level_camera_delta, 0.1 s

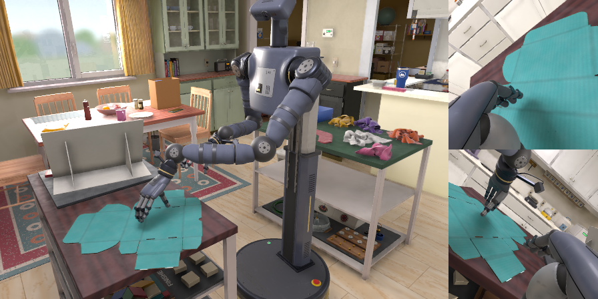R -137 561 1297, -38 87 -33, -66 -50 -57, 96, tips 15 -12 123, 21 106 124, 4 106 125, -13 107 122, -28 104 102. L -270 600 1018, 1 100 1, 76 -2 65, 96, tips 15 12 123, 21 -106 124, 4 -106 125, -13 -107 122, -28 -104 102. Base. Camera 1468, -1 34 94, 100 2 0

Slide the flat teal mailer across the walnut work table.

R500500500t500500500i500500500m500500500r500500500l500500500 L489506495499493501500 B500500500
